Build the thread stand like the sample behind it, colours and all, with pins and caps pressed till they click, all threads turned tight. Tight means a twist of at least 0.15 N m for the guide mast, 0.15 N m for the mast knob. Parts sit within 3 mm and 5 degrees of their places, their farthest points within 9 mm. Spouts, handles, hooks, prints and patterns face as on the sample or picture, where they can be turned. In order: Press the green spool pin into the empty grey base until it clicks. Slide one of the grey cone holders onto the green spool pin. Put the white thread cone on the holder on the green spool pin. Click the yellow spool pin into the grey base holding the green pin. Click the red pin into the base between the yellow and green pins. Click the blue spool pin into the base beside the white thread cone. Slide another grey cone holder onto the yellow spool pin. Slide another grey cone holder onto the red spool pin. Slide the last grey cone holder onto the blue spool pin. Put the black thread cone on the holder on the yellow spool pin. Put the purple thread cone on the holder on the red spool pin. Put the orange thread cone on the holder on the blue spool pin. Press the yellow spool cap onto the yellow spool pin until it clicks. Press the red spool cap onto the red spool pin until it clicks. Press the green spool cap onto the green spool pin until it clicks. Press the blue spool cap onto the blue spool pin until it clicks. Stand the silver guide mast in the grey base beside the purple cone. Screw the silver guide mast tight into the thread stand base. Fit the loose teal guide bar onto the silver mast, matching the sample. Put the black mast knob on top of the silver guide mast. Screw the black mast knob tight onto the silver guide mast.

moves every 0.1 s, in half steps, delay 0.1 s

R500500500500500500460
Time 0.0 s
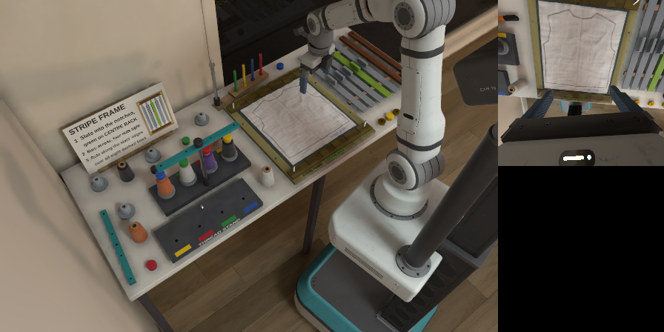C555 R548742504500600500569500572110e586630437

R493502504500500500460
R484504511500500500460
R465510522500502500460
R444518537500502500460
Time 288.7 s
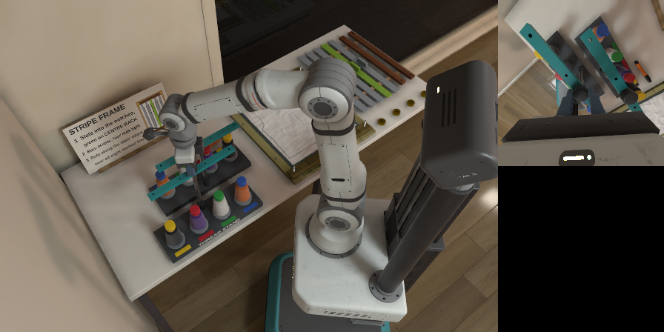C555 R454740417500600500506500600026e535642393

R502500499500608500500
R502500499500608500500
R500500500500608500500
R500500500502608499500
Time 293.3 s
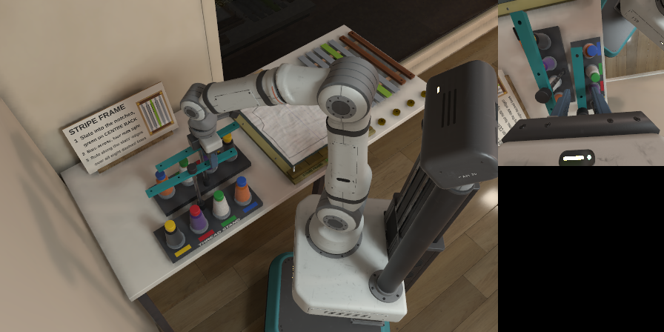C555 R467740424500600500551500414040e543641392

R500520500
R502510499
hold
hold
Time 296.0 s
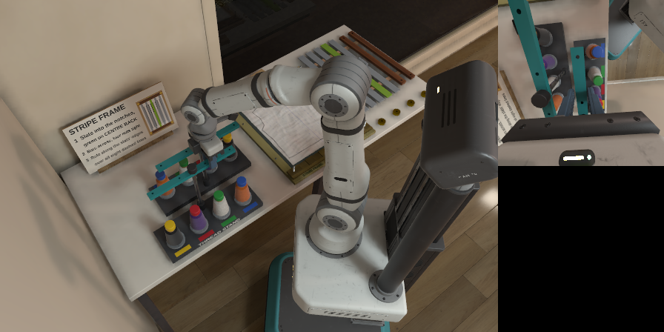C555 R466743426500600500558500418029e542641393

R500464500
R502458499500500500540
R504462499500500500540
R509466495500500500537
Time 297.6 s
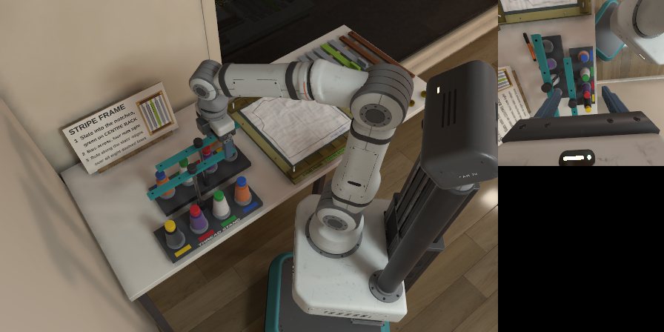C555 R475719422500600500558500418079e559640385

hold
hold
hold
hold
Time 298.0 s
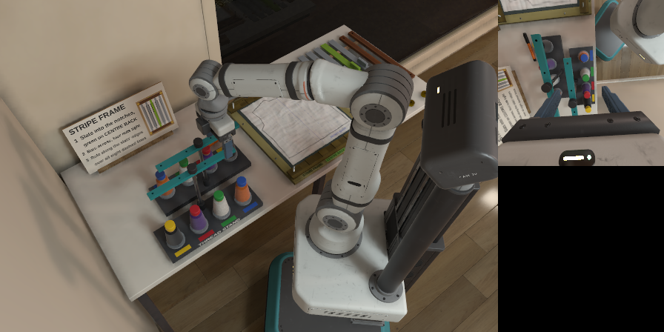C555 R475719422500600500558500418079e559640385

done
